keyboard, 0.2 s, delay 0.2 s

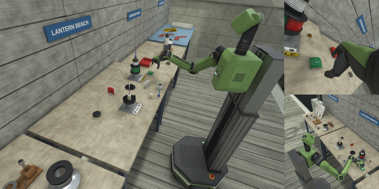R 167 679 1410, -2 96 28, -58 -23 78, 42, tips 15 8 124, 15 86 125, 6 44 74, -10 40 66. Base. Camera 778, 3 59 80, 100 -5 0

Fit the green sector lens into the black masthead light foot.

> a9 f11 s2 i1 q6 l5 x1
